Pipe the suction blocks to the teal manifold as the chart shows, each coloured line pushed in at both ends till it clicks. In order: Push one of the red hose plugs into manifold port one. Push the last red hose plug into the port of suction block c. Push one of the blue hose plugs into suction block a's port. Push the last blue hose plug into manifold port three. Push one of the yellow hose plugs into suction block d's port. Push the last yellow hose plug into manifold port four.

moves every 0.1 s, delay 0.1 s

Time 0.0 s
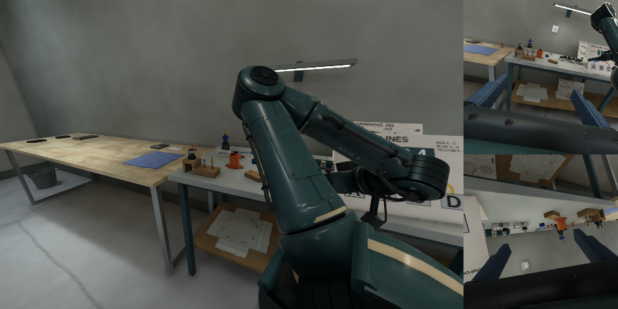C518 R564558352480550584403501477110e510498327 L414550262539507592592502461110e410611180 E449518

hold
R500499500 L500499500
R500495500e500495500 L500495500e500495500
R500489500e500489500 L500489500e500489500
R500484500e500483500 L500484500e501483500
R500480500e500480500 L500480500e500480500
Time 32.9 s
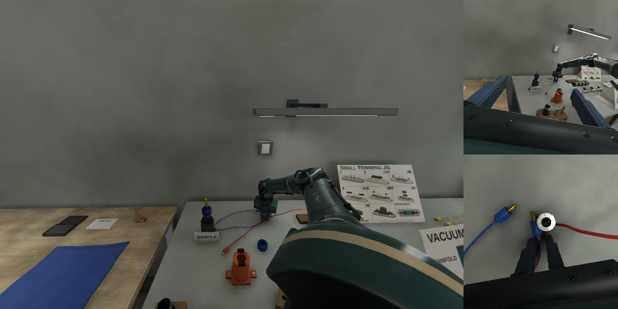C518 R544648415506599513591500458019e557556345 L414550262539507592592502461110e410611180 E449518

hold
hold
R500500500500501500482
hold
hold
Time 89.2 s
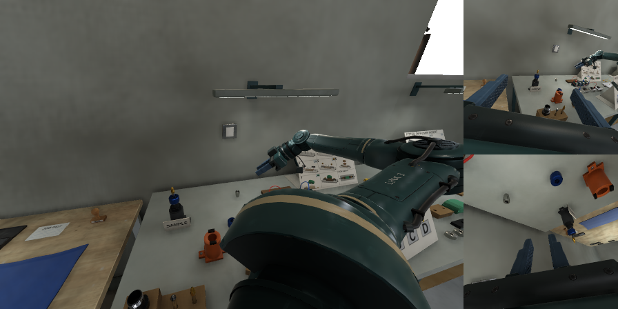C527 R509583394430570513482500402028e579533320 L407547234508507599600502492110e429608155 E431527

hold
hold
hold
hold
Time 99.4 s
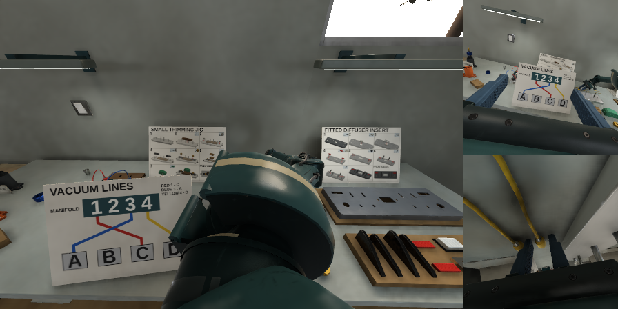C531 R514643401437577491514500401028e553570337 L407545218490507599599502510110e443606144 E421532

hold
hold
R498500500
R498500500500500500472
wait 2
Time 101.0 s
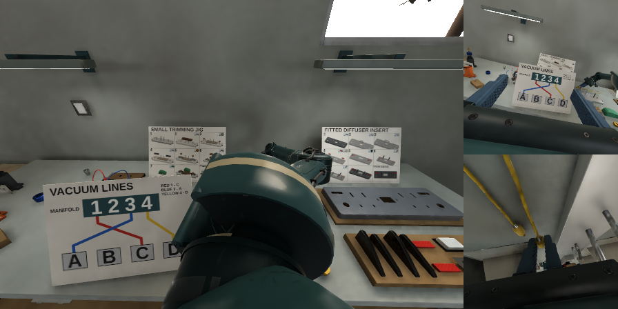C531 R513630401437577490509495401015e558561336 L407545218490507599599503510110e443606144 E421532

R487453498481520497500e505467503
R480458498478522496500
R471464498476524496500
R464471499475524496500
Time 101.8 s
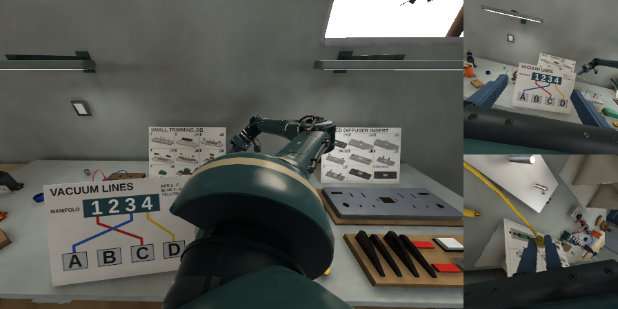C531 R488602400437576482447441438015e551542344 L407545218490507599599502510110e443606144 E421532

R450496493476525495500
R451497491476525496500
R452497488476525496500
R452498486476525496500
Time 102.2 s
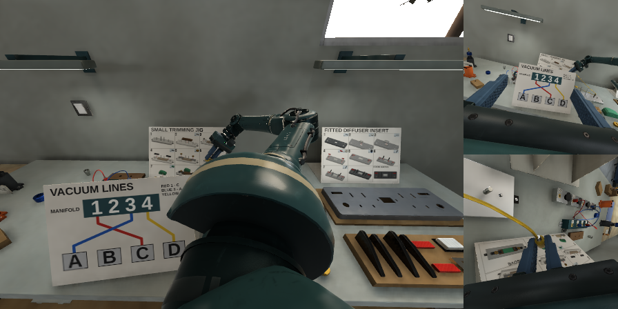C531 R470600397436574479430432478015e545540349 L407545218490507599599502510110e443606144 E421532

R453500482475524495500
R454501479475524495500
R456501476476525495500
R457503474476525496500
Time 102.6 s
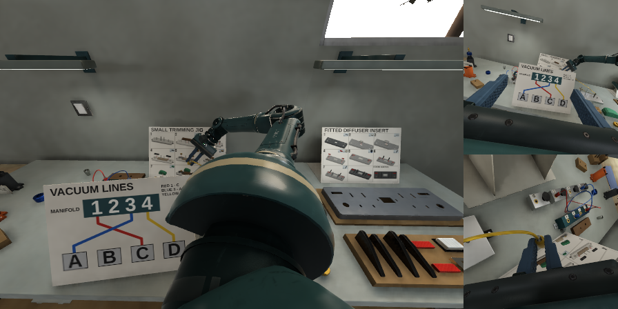C531 R447600389432570477427441534015e535539354 L407545218490507599599502510110e443606144 E421532

R459505472476525496500
R460507472475525495500
R461512472475525495500
R463518474476524495500
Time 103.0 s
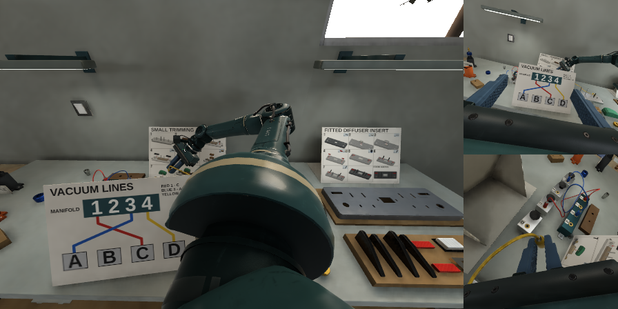C531 R429603378429567478445465576015e528539357 L407545218490507599599502510110e443606144 E421532

R468525477478522496500
R472531480481520496500
R479536485486515497500
R486536489491509498500
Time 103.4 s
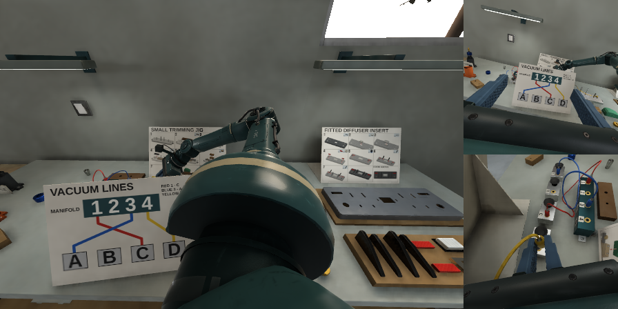C531 R416614368426565481470494595015e518544359 L407545218490507599599502510110e443606144 E421532

R493530494496505499500
R497523497
R499514500500500500500
R500509500
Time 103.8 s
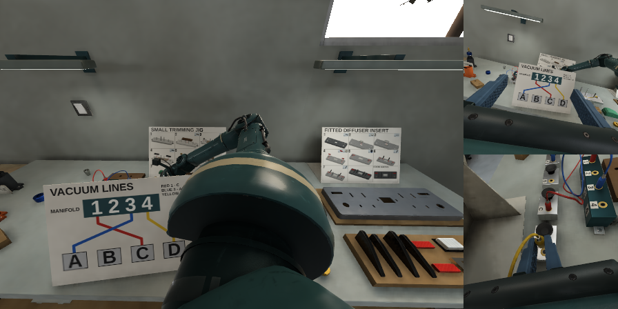C531 R413626366426564482476500597014e513548360 L407545218490507599599502510110e443606144 E421532

R500504500
hold
hold
hold
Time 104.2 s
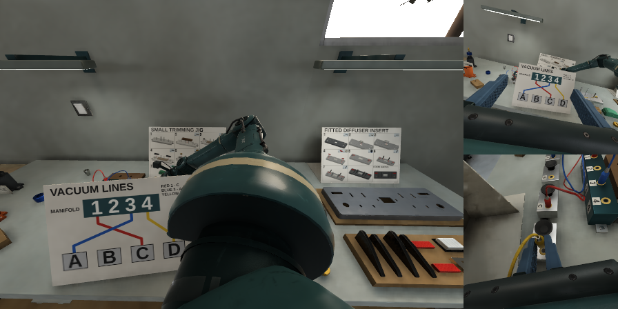C531 R413628366426564482476500597014e512549360 L407545218490507599599502510110e443606144 E421532

hold
hold
hold
hold
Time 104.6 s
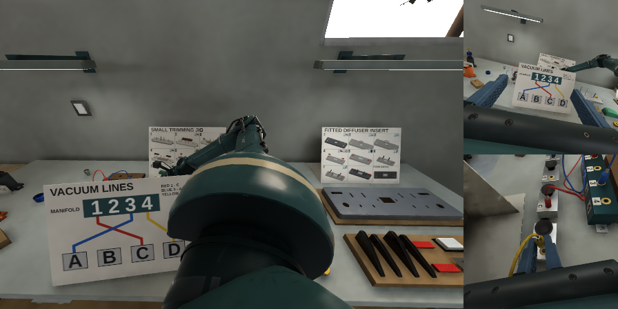C531 R413628366426564482476500597014e512549360 L407545218490507599599502510110e443606144 E421532

hold
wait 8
R501502500
R502504500
R503505500
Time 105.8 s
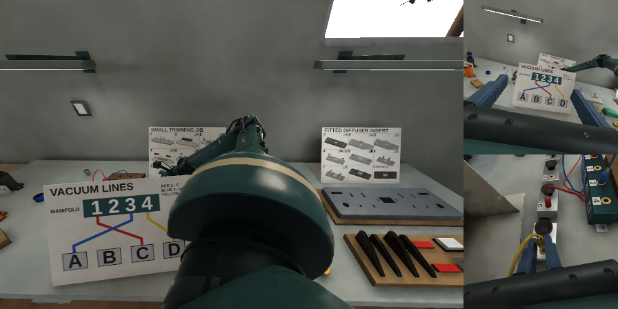C531 R413628366426564482476500597015e512549360 L407545218490507599599502510110e443606144 E421532

R503506500
R501506500
R500506499
R500506499e500505499
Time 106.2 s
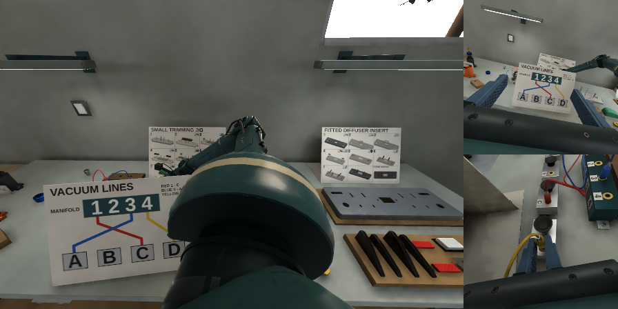C531 R414631366426564482476500597015e511550360 L407545218490507599599502510110e443606144 E421532

R501506500e500506499
R501506501e502508499 Le500500500
R501506501
R501508501
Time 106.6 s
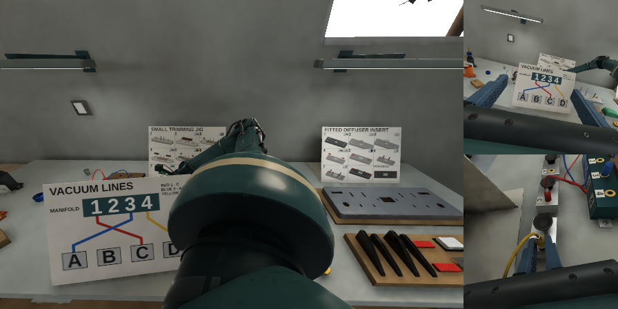C531 R414632366426564481476500597015e512552360 L407545218490507599599503510110e443606144 E421532

R501509501
R501509501
R501511501500501499500
R501512501
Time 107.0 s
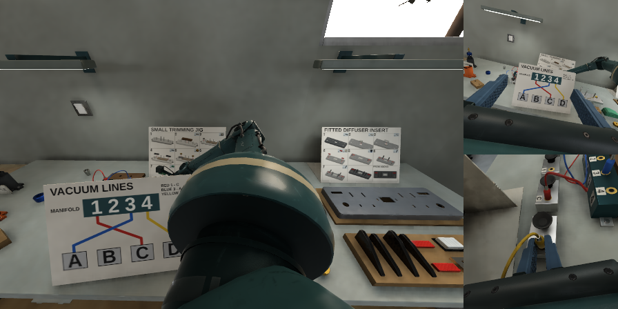C531 R413634366425563481476500597015e511553360 L406545218490507599599503510110e443606144 E421532

R501514501
R501513501
R501515501
R500502501500500499500
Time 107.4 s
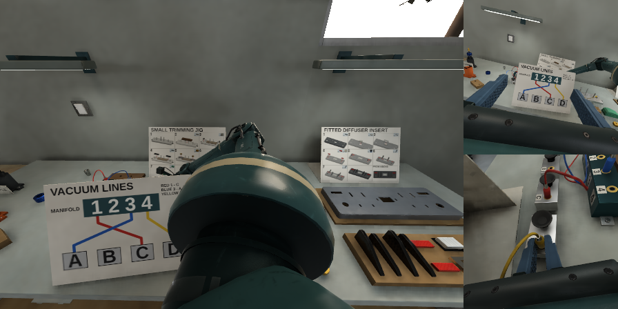C531 R413634366424563481475499597015e511555360 L406545218490507599599503510110e442606145 E421532

R500502501499501498500
hold
hold
hold
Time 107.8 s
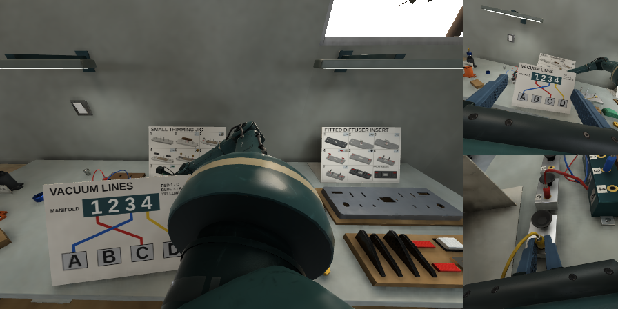C531 R413634366425564481476500597015e511554360 L407545218490507599599503510110e443606144 E421532

hold
R501500500
R501499500
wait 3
R501499500500500499515
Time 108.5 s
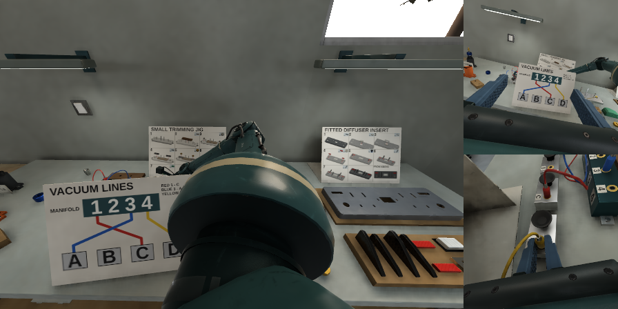C531 R414634366425564482476500597015e512553360 L407545218490507599599502510110e443606144 E421532

R501499500500500499509
R501499500
hold
hold
hold
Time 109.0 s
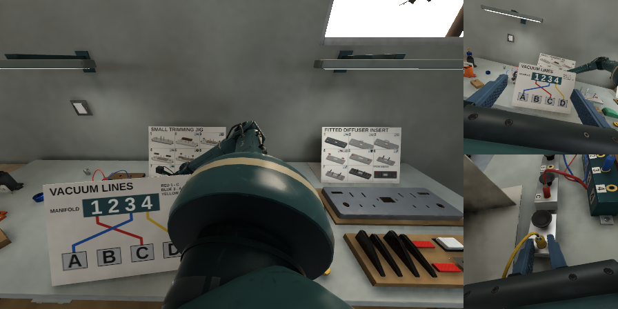C531 R414634366426565482476500597024e512553360 L407545218490507599599502510110e443606144 E421532

Re503504499
R500500501
Re503505499
hold
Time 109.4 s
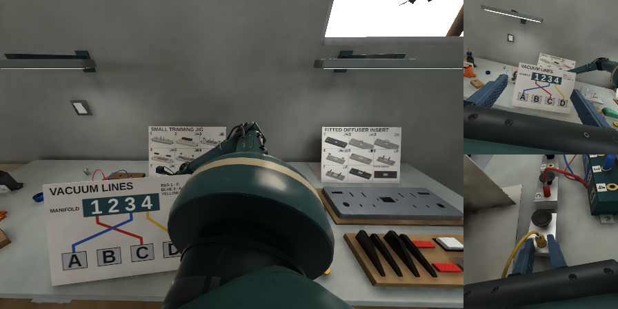C531 R414634366426565482476500597024e513554360 L407544218490507599599502510110e443606144 E421532

R501501500e506507498
Re506508498
Re505509498
R500499500e505508498
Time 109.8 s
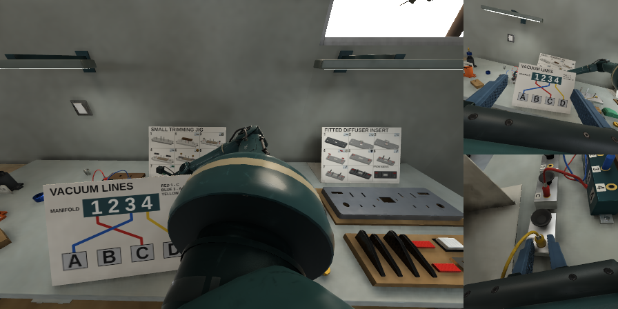C531 R414634366426565481476500597024e514557359 L407545218490507599599502510110e443606144 E421532

Re507510497
R500500501e508512496
Re506513496
Re507514495
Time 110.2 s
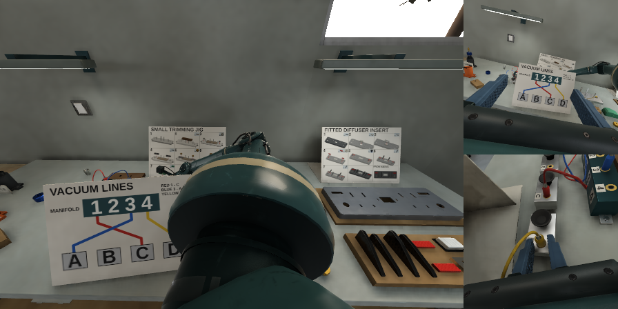C531 R414634366426565481476500597024e517562357 L407545218490507599599502510110e443606144 E421532

Re507517494
R501500500500501500500e508519493
Re509521491
Re507523490
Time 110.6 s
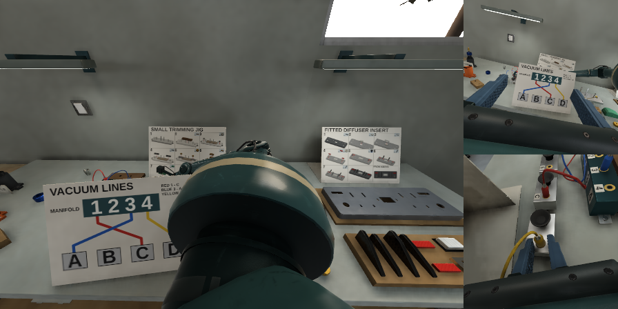C531 R414634366426565482476500597024e521570354 L407545218490507599599502510110e443606144 E421532

Re506525488
Re504526487
R501500501e503526486
R505496502e505517489
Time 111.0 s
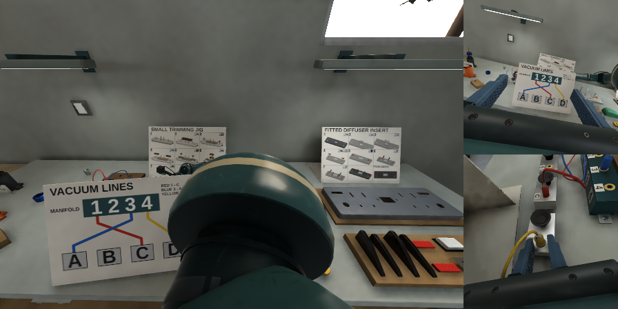C531 R414634366426564482476500597024e523578350 L407545218490507599599502510110e443606144 E421532

R510491503e510503495
R518481506
R524472509500500498500
R528462512501500497500
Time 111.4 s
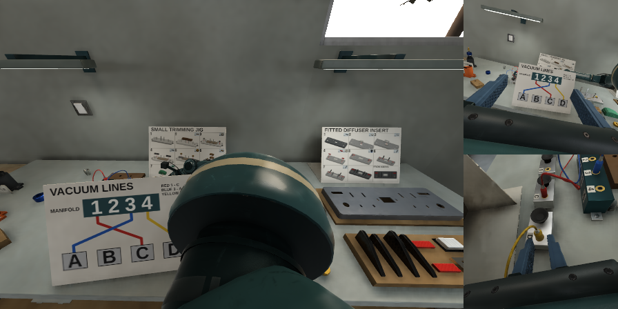C531 R421626368426565482476500597024e530579348 L407545218490507599599502510110e443606144 E421532

R531458513501500496505
R536462512501500495500
R542470510501500494500
R549481506501500493500
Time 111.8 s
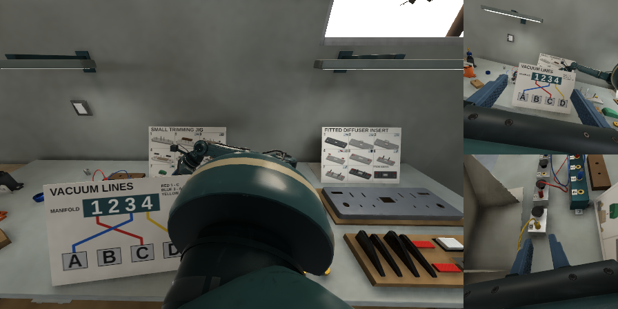C531 R436611373431570483477500597029e540574345 L407545218490507599599502510110e443606144 E421532

R555490502502499493506e526513476
R559496499502499493500e523523470
R561500498501500492505e521522469
R562501498501500492500e518518470
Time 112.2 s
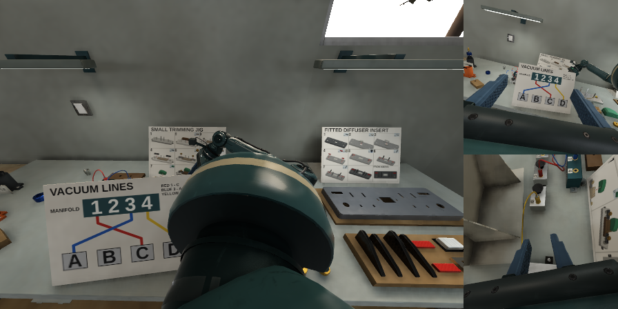C531 R461607374439578486477500597040e550580333 L407545218490507599599502510110e443606144 E421532

R562501498501499492505e517514471
R562501498501500492500e518506474
R562500497502500491505
R562500497502499491500
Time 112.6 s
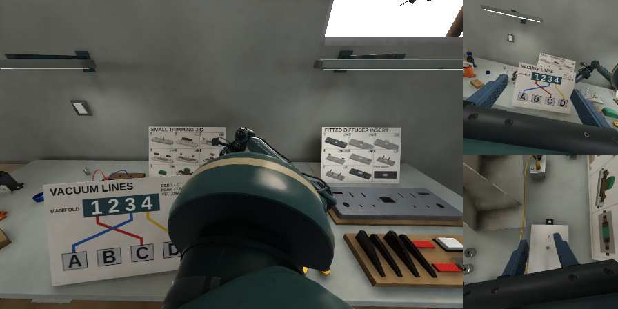C531 R487607373448585488477500597050e559583322 L407545218490507599599502510110e443606144 E421532

R562500498501499492504
R562501498501500493500
R561503498501500493500
R560506497501500494500
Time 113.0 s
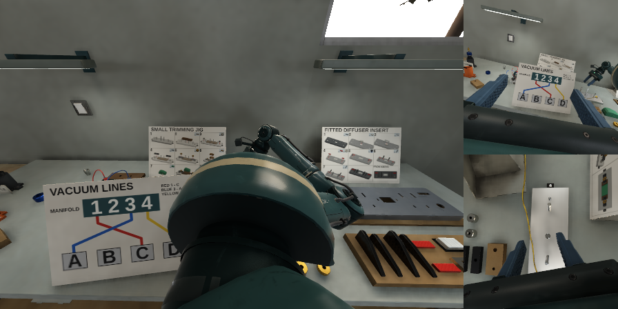C531 R513608372457590490477500597054e567579312 L407545218490507599599502510110e443606144 E421532

R557509497501499496500
R551512497
R542512497500500499505
R529510498
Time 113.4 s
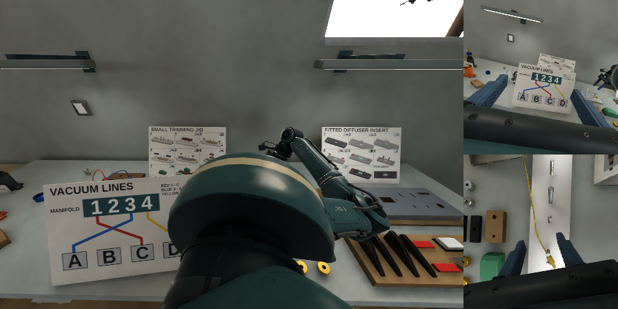C531 R533611371460591490476500597054e571577305 L407545218490507599599502510110e443606144 E421532

R518507499
R508503499500500499497
hold
R500500500500500500500
